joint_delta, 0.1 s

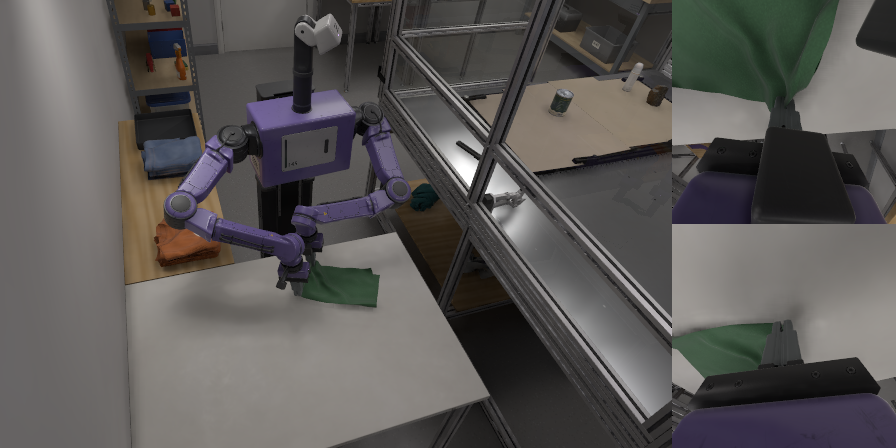R joints 74 52 83 113 49 79 75, 447 -155 37, 9 13 -99, -54 -83 -16, 2. L joints 61 5 90 99 -80 -123 105, 347 -67 42, 7 12 -99, -51 -85 -14, 2. Torso joints 756. Base. Camera 1357 -528 1329, -63 34 -70, 41 91 7

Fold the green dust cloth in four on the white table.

R500500500500500500500503 L496501501498495505495498 B500500500
